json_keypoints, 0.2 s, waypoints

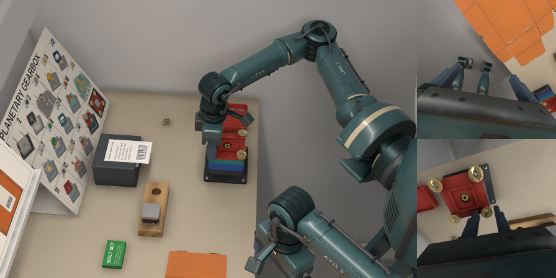R 259 -529 97, 0 0 -100, 61 79 0, 33. L 410 -73 247, 0 0 -100, 0 -100 0, 110. Base. Camera 877 372 1268, -39 -58 -72, -84 54 2
{"right": {"points": [258.5, -529.1, 217.0, 242.6, -550.2, 97.0, 274.8, -508.0, 97.1]}, "left": {"points": [410.0, -73.2, 366.5, 409.9, -138.2, 246.6, 409.8, -8.2, 246.5]}, "base": [0.0, 0.0, 0.000]}

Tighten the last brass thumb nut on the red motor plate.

{"right": {"points": [258.7, -529.1, 216.0, 253.0, -544.5, 96.0, 264.8, -513.6, 96.0]}, "left": {"points": [410.0, -73.3, 366.5, 410.0, -138.3, 246.5, 409.8, -8.3, 246.5]}, "base": [-0.2, 0.1, 0.000]}
